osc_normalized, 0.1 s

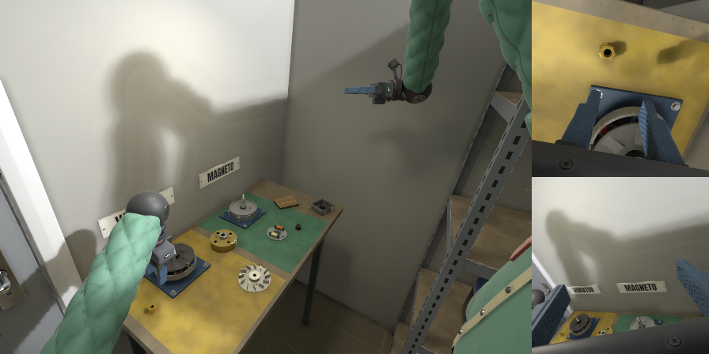R 663 -411 517, 80 59 -7, 58 -80 -14, 110. L 760 285 90, 9 3 -100, 98 19 10, 40. Base. Camera 232 433 624, 62 -64 -44, -71 -71 4

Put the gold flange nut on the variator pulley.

[0.000, 0.000, 0.000, 0.000, 0.000, 0.000, -1.00, -0.027, 0.034, -0.028, -0.020, 0.031, 0.195, 0.27, 0.000, 0.000, 0.000]
